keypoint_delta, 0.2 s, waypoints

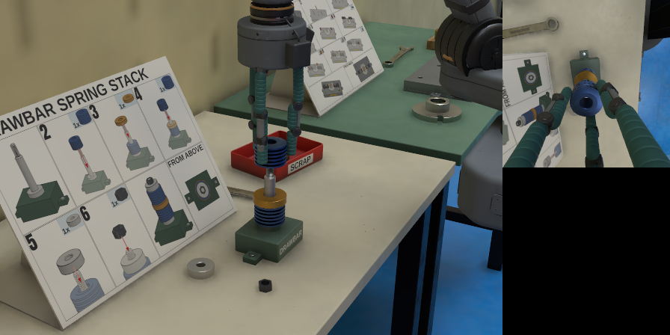R 29 455 1081, 0 100 0, 99 0 12, 49. Camera 631, 0 41 91, 100 0 0

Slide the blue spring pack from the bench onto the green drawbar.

R500505500509500501491500499
